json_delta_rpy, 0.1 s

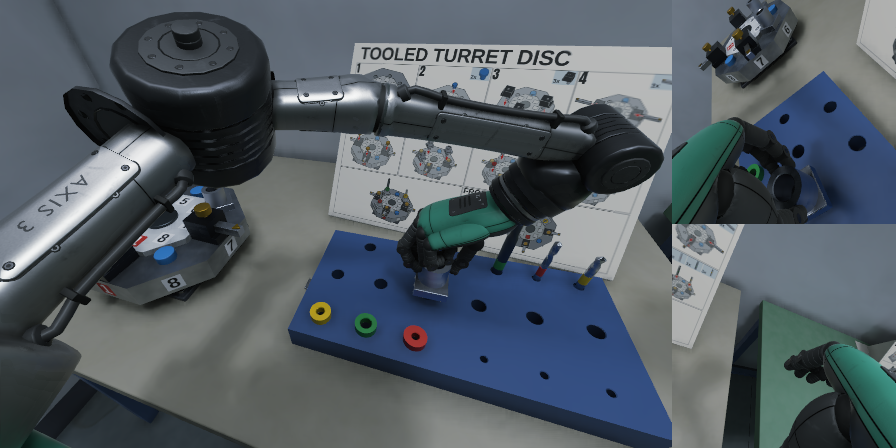R 373 -401 306, 0 1 -100, 90 -43 0, 96, tips 15 -12 123, 21 106 124, 4 106 125, -13 107 122, -28 104 102. L 455 -17 74, 0 1 -100, 0 -100 -1, 33, tips 16 -22 124, 23 -70 125, 5 -70 125, -10 -40 59, -21 -40 54. Base. Head 17 32. Camera 153 26 387, 72 25 -64, 29 -96 -4

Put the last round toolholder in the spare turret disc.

{"left": {"position": {"x": 0.0, "y": 1.0, "z": 13.5}, "grip": 0.19, "ring": {"ring_x": 0.1, "ring_y": -0.9, "ring_z": -1.1}}}
